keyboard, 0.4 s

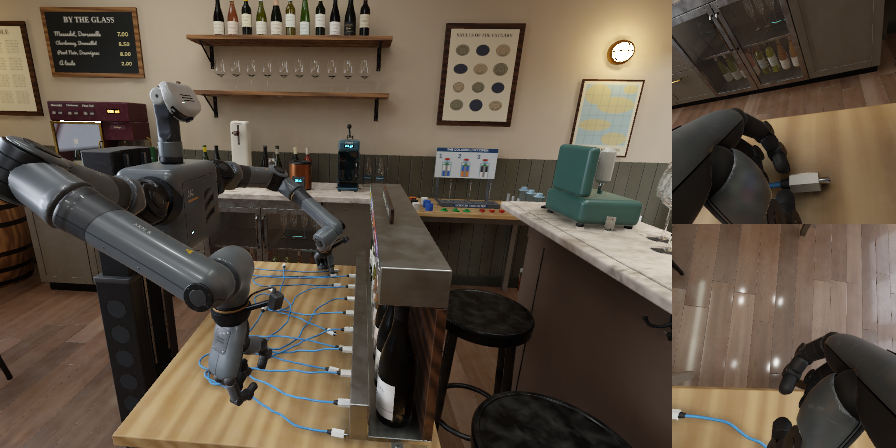R -134 457 549, 38 80 47, -46 60 -65, 11, tips 17 27 107, 26 66 109, 6 43 75, -13 41 67. L -12 634 1420, 25 97 1, 39 -10 -91, 6, tips 18 -30 108, 25 -62 109, 6 -44 74, -13 -40 67. Base. Camera 636, 1 28 96, 100 -2 0

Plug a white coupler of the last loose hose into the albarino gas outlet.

L> f3 x5 thumb 0 -1 0 index -1 5 0
